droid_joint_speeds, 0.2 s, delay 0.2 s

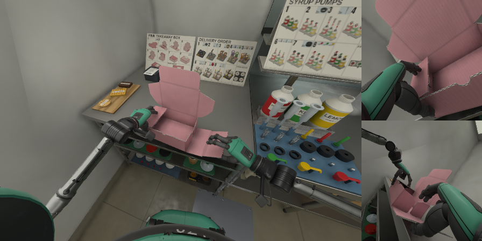R joints 13 71 -51 121 29 22 18, 378 -87 74, 43 64 -63, 34 54 77, 61, tips 15 9 124, 24 84 125, 6 84 126, -10 40 66, -21 39 59. L joints -1 32 -10 127 10 -54 22, 486 211 68, 38 -2 -93, -91 15 -38, 93, tips 14 1 125, 24 -108 123, 6 -107 123, -10 -42 59, -21 -40 53. Torso joints 273. Base. Head 7 42. Camera 115 16 508, 68 9 -73, 12 -99 -1

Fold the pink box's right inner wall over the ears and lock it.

[1.00, -0.12, -0.63, -0.05, -0.50, -0.15, 0.80, 0.37, 0.000, 0.000, 0.000, 0.000, 0.000, 0.000, 0.000, 0.000, 0.000, 0.000, 0.000, 0.000, 0.000, 0.000, 0.000, 0.00, 0.00, 0.00, 0.00, 0.00, 0.00, 0.00, 0.19, 0.000, 0.000, 0.000, 0.000, 0.000, 0.000, 0.000, 0.000, 0.000, 0.000, 0.000, 0.000, 0.000, 0.000, 0.000, 0.000, 0.000, 0.000, 0.00, 0.00, 0.00]
